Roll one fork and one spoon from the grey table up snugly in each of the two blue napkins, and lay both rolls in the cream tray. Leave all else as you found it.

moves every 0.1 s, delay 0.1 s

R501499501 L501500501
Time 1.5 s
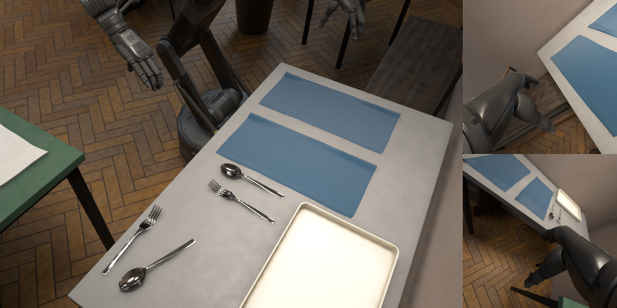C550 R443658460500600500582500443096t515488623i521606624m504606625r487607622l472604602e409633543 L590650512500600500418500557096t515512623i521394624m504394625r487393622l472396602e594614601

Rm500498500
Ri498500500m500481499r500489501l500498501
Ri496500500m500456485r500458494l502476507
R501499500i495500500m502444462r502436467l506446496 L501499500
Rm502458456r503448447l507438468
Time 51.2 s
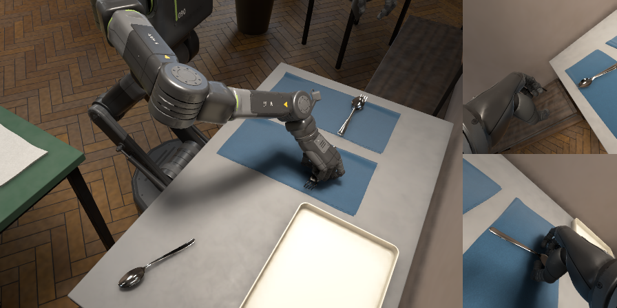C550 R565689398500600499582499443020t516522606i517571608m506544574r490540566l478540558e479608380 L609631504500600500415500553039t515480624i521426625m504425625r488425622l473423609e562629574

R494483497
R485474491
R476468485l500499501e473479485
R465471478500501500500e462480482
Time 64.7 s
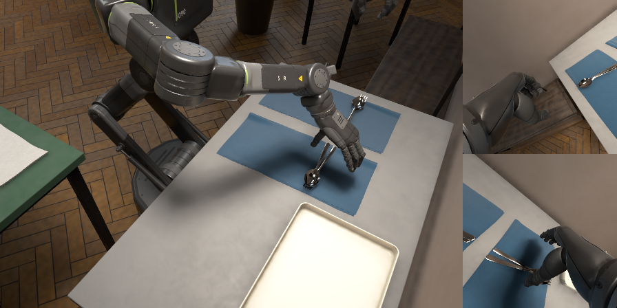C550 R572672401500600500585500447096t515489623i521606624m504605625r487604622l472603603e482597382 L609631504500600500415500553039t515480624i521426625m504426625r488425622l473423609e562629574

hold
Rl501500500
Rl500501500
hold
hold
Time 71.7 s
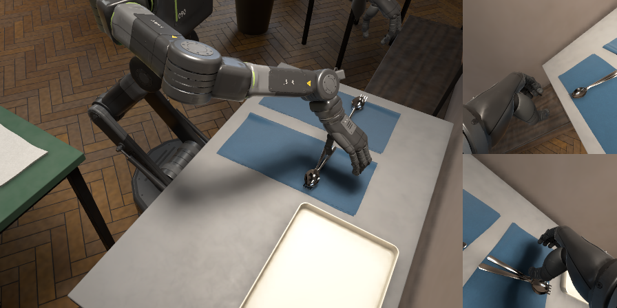C550 R578674397500600500585500447053t515515624i521581625m504584625r487586621l472593608e487599385 L612645484499600500415499553039t515480624i521426625m504426625r488425622l473423609e563636558

R515509490t500502500i500495500m500495500r500495500l500485501 L504532453
R513511491m500495500r500495500l500494500 L504532454
R511511493t500502500r500497500l500496500 L505532453
R508512494t500501500m500499500 L505531455
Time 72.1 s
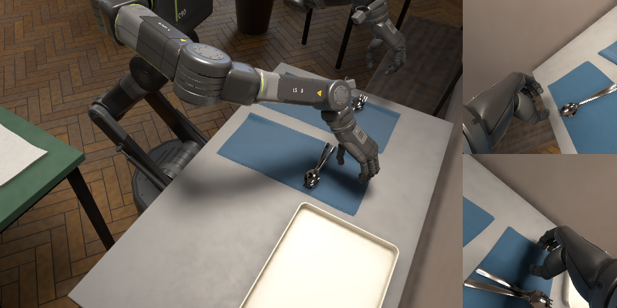C550 R584678393500600500585500447042t515518624i521574625m504575625r487577621l472579609e491604388 L614659465499600500415499553039t515480624i521426625m504426625r488425622l473423609e562639542

R505512497t500506500i500496500m500498500 L504530458
R502512498t499500500i500499500m501500500e505507506 L503530462
R501510500t500504500i500498500m500498500e504505505 L503530468
R500508500t500499500i500502500m500501500e503505504 L503529474
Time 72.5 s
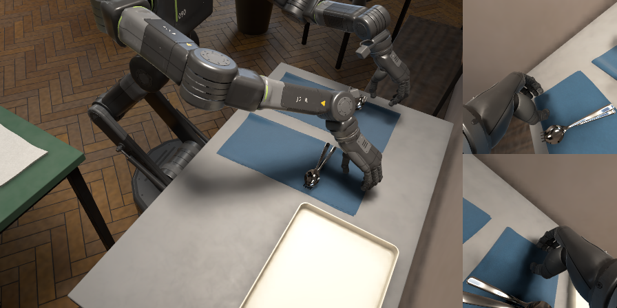C550 R587684391500600500585500447038t515520624i521572625m504574625r487575621l472577609e493606391 L616672448499600500415499553039t515480624i521426625m504426625r488425622l473423609e559640528

R499508501 L502529482500500499500
R499505500m500501500 L501526489
R499504501 L500522495
R499503501 L500517499
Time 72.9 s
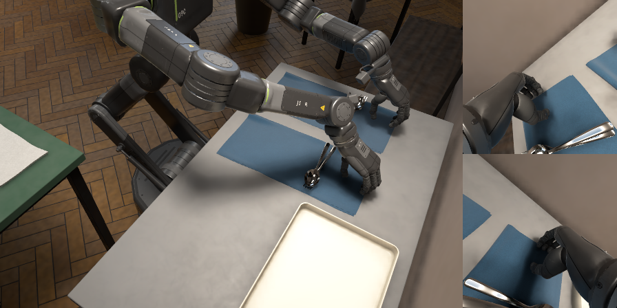C550 R587687391500600500584500447039t515520624i521574625m504574625r487575621l472577609e493608391 L617684441500600501415499553039t515480624i521426625m504426625r488425622l473423609e556641521

R499502501 L499511500
R499501501 L499506501
L500502501
hold
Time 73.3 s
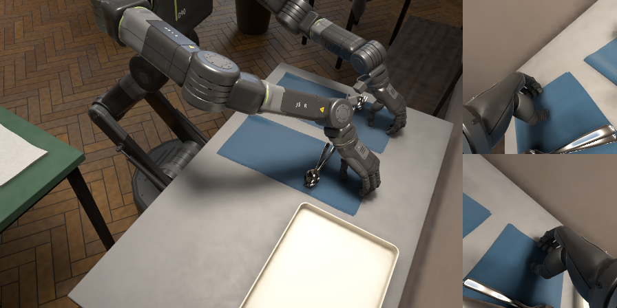C550 R587688391500600499584500447039t515520624i521574625m504574625r487575621l472577609e493609391 L617688440500600500415500553039t515480624i521426625m504426625r488425622l473423609e555642521

Ri501500500
hold
Ri501501500
R499502501t500504500i500496500m500495500r500495500l500496500 Lt500495500i500504500m500505500r500505500l500505500
L499502501
R499503501t500504500i500496500r500495500l500496500 Li500504500r500505500l500505500
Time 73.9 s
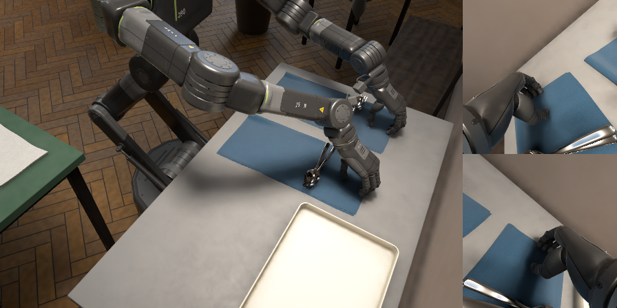C550 R587688391500600499584499446037t515521624i521572625m504572625r487573622l472575609e493609391 L618688440501600500415500553035t515478624i521428625m504428625r488427622l473426609e555642521

Rt500504500i500495500m500495500r500495500l500495500 L499503502t500496500i500504500m500505500r500505500l500505500
Rt500504500r500495500l500495500 Lt500496500i500504500r500505500l500505500
Rt500505500i500496500m500495500r500495500l500495500 Lt500496500i500504500m500505500r500505500l500505500
Rt500505500i500495500m500495500r500495500l500495500 Lt500495500i500504500m500505500r500505500l500505500
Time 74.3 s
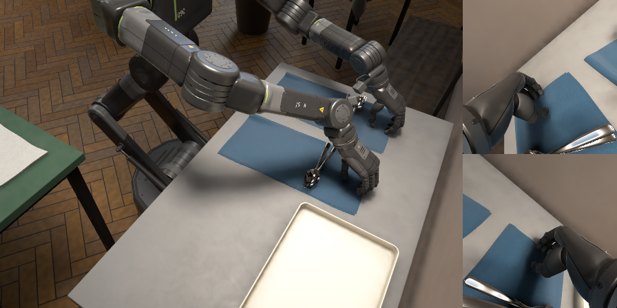C550 R587688391500600500585499447028t515524624i521567625m504566625r487566622l472568609e494609391 L617688440501600500415501553026t515475625i521433625m504434625r488434622l473433609e555642521

Rt500505500m500495500r500495500l500494500 Lt500495500i500504500m500505500r500505500l500505500
Rt500506500i500495500m500495500r500495500l500494500 Lt500494500i500504500m500505500r500505500l500505500
Rt500506500i500495500m500495500r500495500l500494500 Lt500494500i500504500m500505500r500505500l500505500
Rt500507500i500495500m500495500r500495500l501494500 Lt500494499i500504500m500505500r500505500l500505500
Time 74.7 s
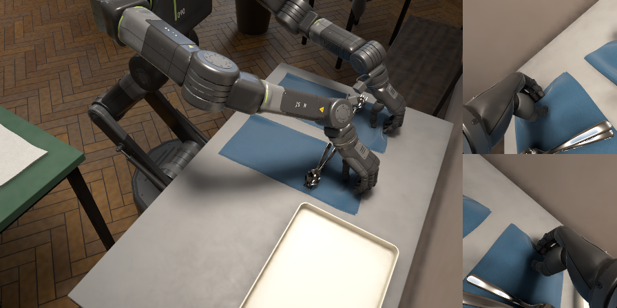C550 R587688391500600500585500447020t514526625i521562625m504561625r487560622l472562609e494609392 L617688440500600500415500553018t515471625i521437625m504440625r488440622l472438609e555642521

Rt501507499i500495500m500495500r500495500l501494500 Lt500493499i500504500m500505500r500505500l500505500
Rt501508499i500495500m500495500r500495500l500494500 Lt500493499i500504500m500505500r500505500l500505500
Rt501508499i500495500m500495500r500495500l500494500 Li500504500m500505500r500505500l500505500
Ri500495500m500495500r500495500l500494500 Lt500496500i500504500m500505500r500505500l500505500
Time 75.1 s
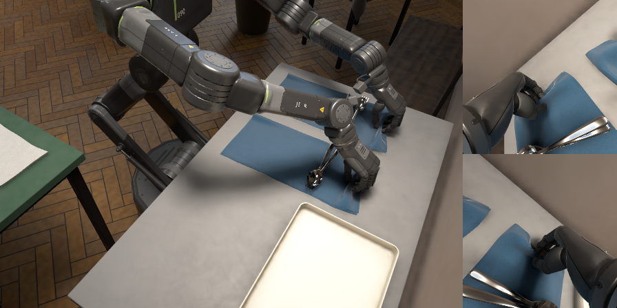C550 R587688391500600500584500446006t515534624i521556625m504554625r487553622l472554610e494609392 L618688440500600500415500553005t515464624i521443625m504446625r488447622l472445609e555642520

Rt500505500i500495500m500495500r500495500l500495500 Lt500496500i500504500m500505500r500506500l500505500
Rt500505500i500495500m500495500r500495500 Lt500496500i500504500m500505500l500504500
Rt500506500i500494499m500495500 Lt500494500i500504500m500504500
R497502502500500500500 L498501502500500500500t501493500i500504500m500501500
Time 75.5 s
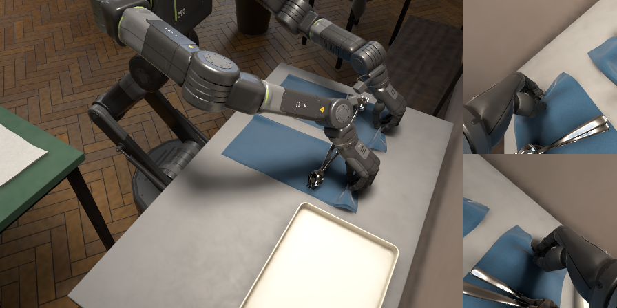C550 R587687391501600499585499447000t515536625i521552626m504550626r487548622l472549610e494609391 L618688440501600500415501553000t514463625i521447625m504450626r488452622l472450609e555642521

R496498503499500499500t501516495i499490497m500495498 L497497503499500499500t501498499i500505499
R492492505498500497500t503529488i498484493m501491495 L494491506498500497500i500506499
R488483508497500495500t504538481i497479490m501488493 L489483509497500495500t501489497i500504499m500504498
R483478511496500494500 L483479511496500494500t502476492i499509496m500507497
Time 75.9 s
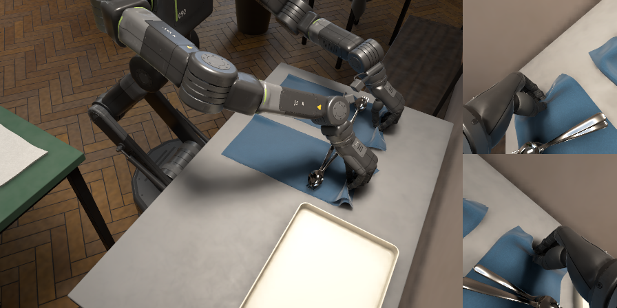C550 R585685392504600497584495447000t516538625i521551626m505549626r487547622l472549610e491607388 L616685442504600498416505553000t515464625i521449626m504450626r488452622l472451609e555645526

R477479515496500494500e484485485 L477480515496500494500t504465484i498516492m501509495e501512530
R473484517496500494500 L474484517496500494500t505461481i498518491m501511495
R473488517496500494500 L473488518496500495500t504461481i497518491
R472491518496500494500 L472491518496500494500t504461481m501510495
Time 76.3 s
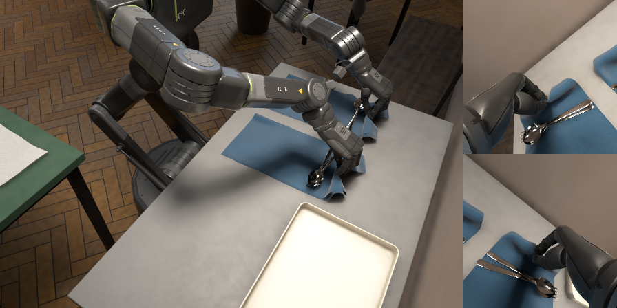C550 R575678398513599491583484447000t517538625i522552626m508549626r487547622l472549610e483602382 L606678448513599492416516553000t516460625i524448626m502453625r488453622l472451609e554651538

R471495519495500493500 L471494519496500493500i495521491
R470500519494500492500e488507493 L471500519495500491500t504463482
R471506519494500491500e491511495 L471506518494500490500i495522490
R475510516495500491500e493516497 L475511516494500491500i496522490m503510495
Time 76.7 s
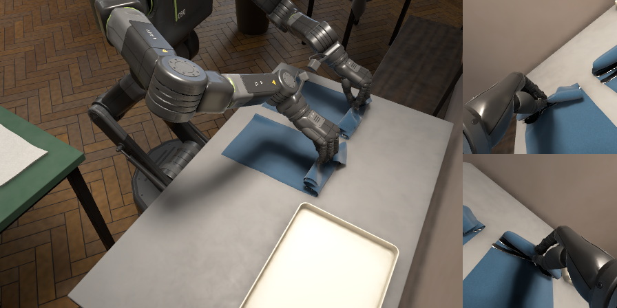C550 R565677405523596485581472449000t517538625i522552626m508549626r487547622l472549610e479604379 L597677454523596486419527551000t515458625i523447626m502452626r488453622l472451609e551656548

R479515514496500493500e496518499 L480515513496500494500t504463481
R486513509497500496500 L487513509497501496500m503511494
R492511506498500498500 L491510505
R495506504 L495506503
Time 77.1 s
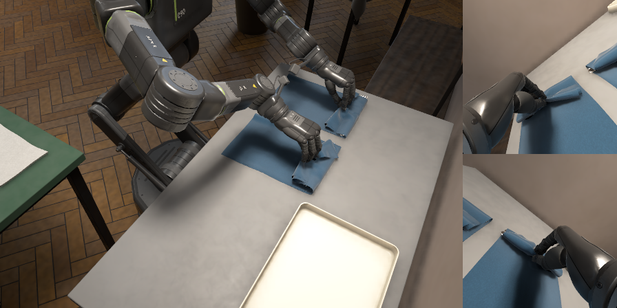C550 R558683409531593480578463450000t517538625i522552626m508549626r487547622l472549610e477611379 L589683458531593480422537550000t516458625i522445627m505451627r488453622l472451609e543662558

R498502502
hold
hold
hold
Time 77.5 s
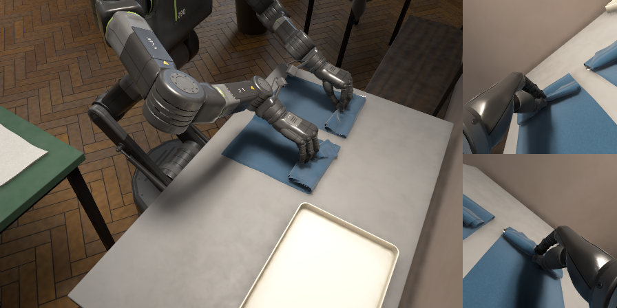C550 R558683410532593479578462450000t517538625i522552626m508549626r487547622l472549610e477612379 L589683459531593480422537550000t517458625i522445627m506451627r488453622l472451609e543662558

hold
hold
R500499501 L498498501
hold
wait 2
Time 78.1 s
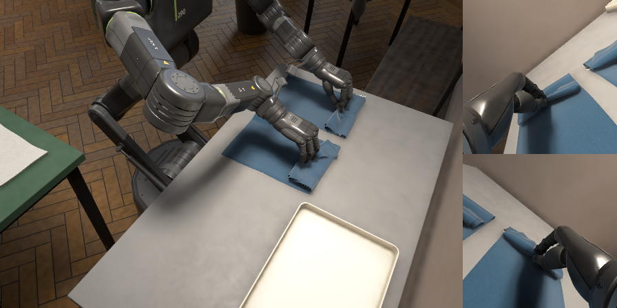C550 R558683410531593479578462450000t517538625i522552626m508549626r487547622l472549610e477612379 L589683459531593480422537550000t517458625i522445627m506451627r488453622l472451609e543662558

hold
hold
hold
hold
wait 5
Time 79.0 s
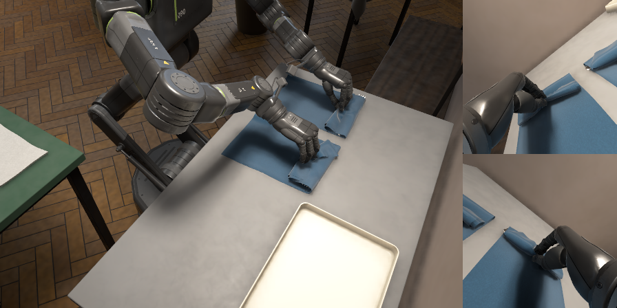C550 R558683410531593479578462450000t517538625i522552626m508549626r487547622l472549610e477612379 L589683459531593480422537550000t517458625i522445627m506451627r488453622l472451609e543662558

hold
hold
hold
hold
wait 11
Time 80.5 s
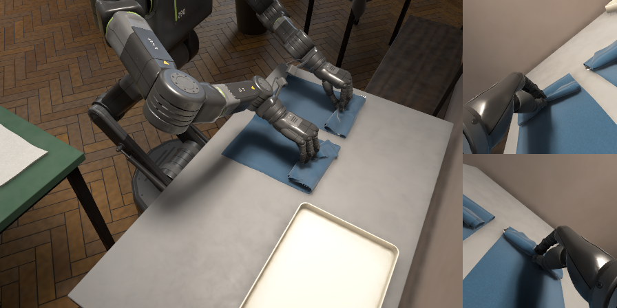C550 R558683410531593479578462450000t517538625i522552626m508549626r487547622l472549610e477612379 L589683459531593480422537550000t517458625i522445627m506451627r488453622l472451609e543662558

hold
hold
hold
hold
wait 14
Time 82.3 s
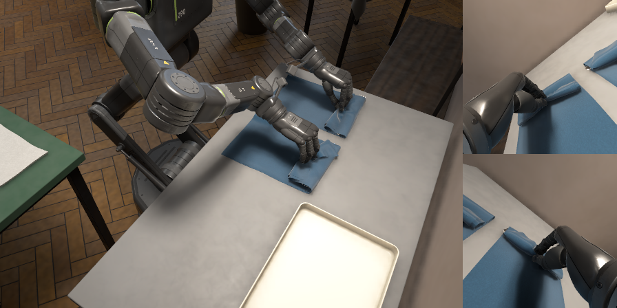C550 R558683410531593479578462450000t517538625i522552626m508549626r487547622l472549610e477612379 L589683459531593480422537550000t517458625i522445627m506451627r488453622l472451609e543662558

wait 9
Rt501526488i497487494m497494496r499506501l499505501 Lt501475488i498516493m499506495r499495501l499495501
Rt499503497i499506499m496510499r500513501l498515501 Lt499500497i499498498m498488500r499487501l498487501
Rt498484499i499518500m498523500r499522500l500525500 Lt498519500i499484499m498479499r500478500l500479501
Rt499479500i500521499m498525501r500523501l501521499 Lt498523499i499482498m498477499r500476501l501481500
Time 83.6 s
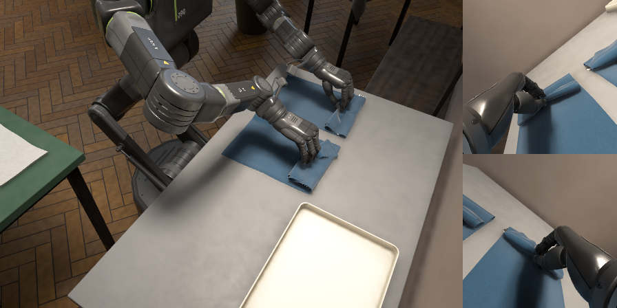C550 R558683410531593479578462450004t516538623i521557625m505558626r487559623l470562611e477612379 L589683459531593480422537550003t517460624i521442626m505441626r487441623l470439610e543662558

Ri500518499m499517499r501514499 Lt498524500i499482499m499485499r501486499
Rt499491500i500508499m499506499r501507499l501506499 Lt499511499i500492499r501493499l502493499
Rt500498500i500502500 Lt500503500i500498500l501495499
hold
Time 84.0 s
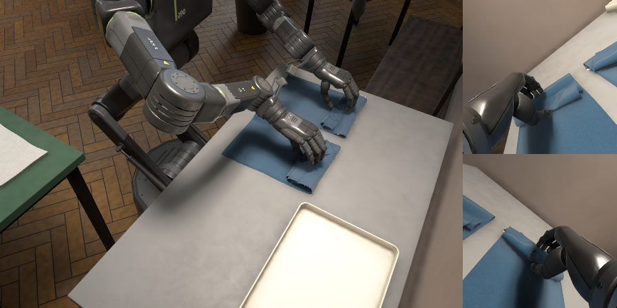C550 R558683410531593479578462450040t515519624i521574625m504575625r488574622l472576609e477612379 L589683459531593480422537550041t515481624i521425625m504426625r488426622l473425610e543662558

hold
R499499501 L499499501
R495497504501500501500 L495497504501499501500
R489495507502500503500 L489495508502499502500
R479493513503500505500e495492496 L478493514503500505500
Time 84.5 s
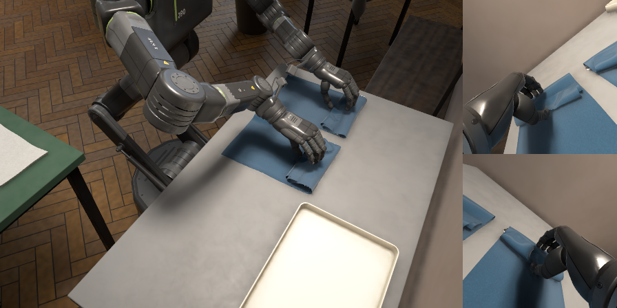C550 R557683411530593480579464450040t515519625i521574625m504574625r488574622l472577609e476611379 L588683460530593481421536550040t515481624i521425625m504426625r488425622l473423609e543662559

R469492520505500508500e495490496 L469492520505500508500
R461490525506500510500e493490495 L461491524506500510500
R458490527507500511500e493493496 L458490527507500511500
R457492528507500511500e495493497 L456491528507500511500
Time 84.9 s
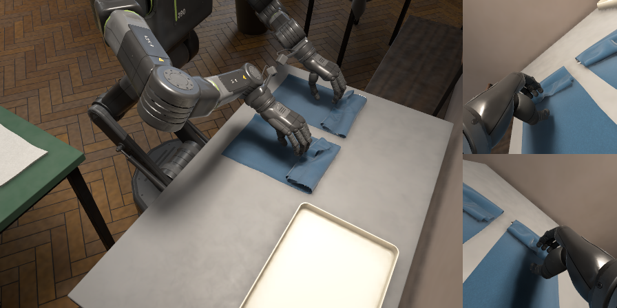C550 R544680419520597487582476448040t515519625i521574625m504574625r488574622l472577609e474608377 L574680468520597487418524552040t515480624i521425625m504426625r488425622l473423609e542662563

R458494527507500511500e497495498 L457494527507500511500
R460498526506500510500e499499499 L460498526507500510500
R464504523506500509500e500504500 L465504523507500509500
R473511517504500507500 L473511517505500507500
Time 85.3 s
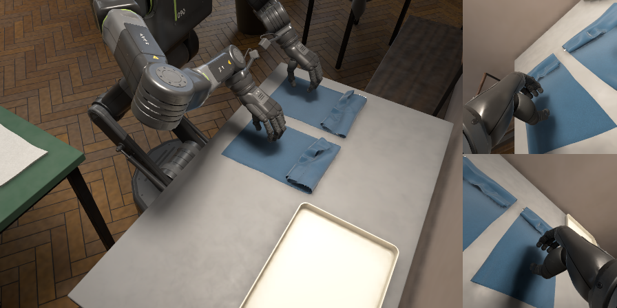C550 R527679429506600496584492447040t515519625i521574625m504574625r488574622l472577609e473607376 L557678479506600496416508553040t515480624i521425625m504426625r488425622l473423609e539663567

R482517512503500505500 L481517512503500505500
R491518506 L490518507502500503500e494501510
R496516502 L496515503
R499511500500500501500 L499511500
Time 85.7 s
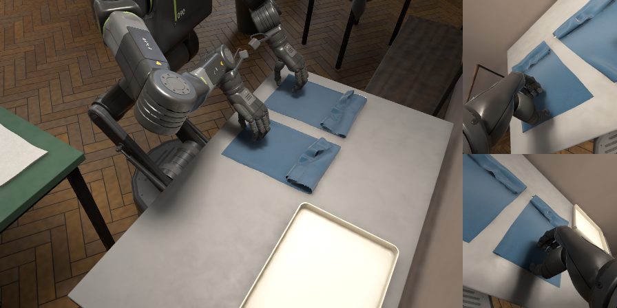C550 R520685434501600499584499447040t515519625i521574625m504574625r488574622l472577609e473612377 L550685483500600500415500553040t515480624i521425625m504426625r488425622l473423609e537664571

R500507500 L500507499
L500503500
hold
hold
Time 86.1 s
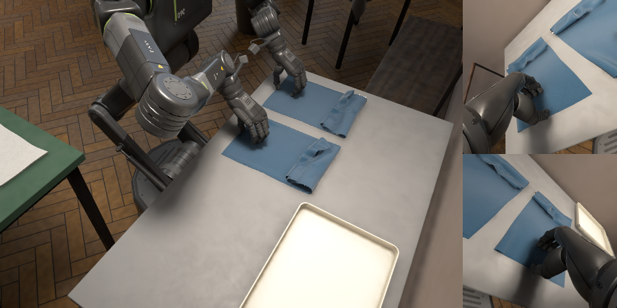C550 R520688434500600499585500447040t515519624i521574625m504574625r488574622l472577609e474613377 L550688483500600500415500553040t515480624i521425625m504426625r488425622l473423609e536664571

Rt500501500
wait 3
L500501500
L500502500
hold
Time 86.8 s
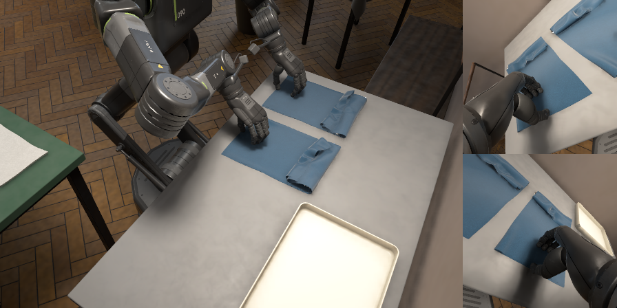C550 R520688434500600499585500447040t515519624i521574625m504574625r488574622l472577609e474613377 L550688483500600500415500553039t515480624i521426625m504426625r488425622l473423609e536664571

hold
R500502500t500506500i500496500m500495500r500495500l500495500 L500502500t500495500i500504500m500505500r500505500l500504500
L500503500
Ri500496500m500495500r500495500l500495500 Li500504500r500505500l500505500
Rt501505500i500496500m500495500r500495500l501495500 Lt500496500i500504500m500505500r500505500l500505500
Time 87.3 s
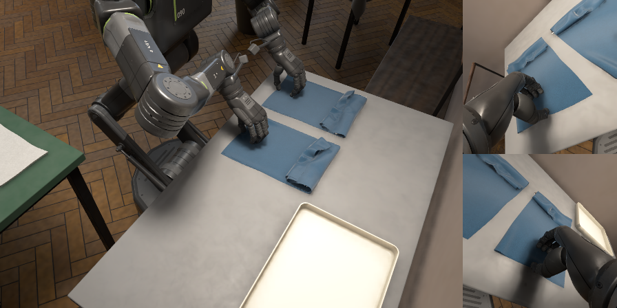C550 R520688434500600500585500447032t514523625i521570625m504570625r488570622l472572609e474613377 L550688483500600500415500553033t515478624i521429625m504430625r488430622l473427609e536665571

Rt501505500i500496500m500495500r500495500l501495500 Lt500496500i500504500m500505500r500505500l500505500
Rt500505500i500496500m500495500r500495500l500495500 Lt500496500i500504500r500505500l500505500
Rt500506500i500496500m500495500r500495500l500495500 Lt500496500i500504500m500505500r500505500l500505500
Rt500506500i500496500m500495500r500495500l500495500 Lt500495500i500504500m500505500r500505500l500505500
